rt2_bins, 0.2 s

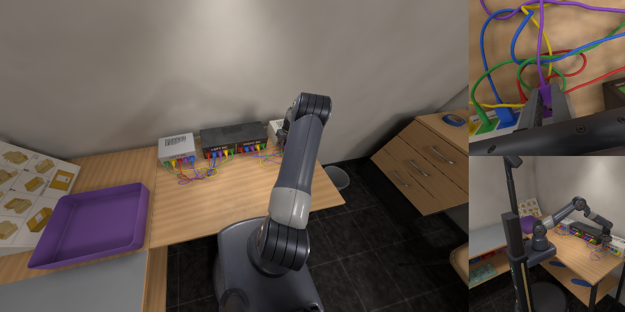R 573 -279 54, 0 0 -100, -2 100 0, 15. Base. Head -12 53. Camera 15 137 770, 59 -12 -80, -20 -98 0

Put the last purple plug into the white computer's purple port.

0 131 128 128 128 128 128 254 128 128 128 128 128
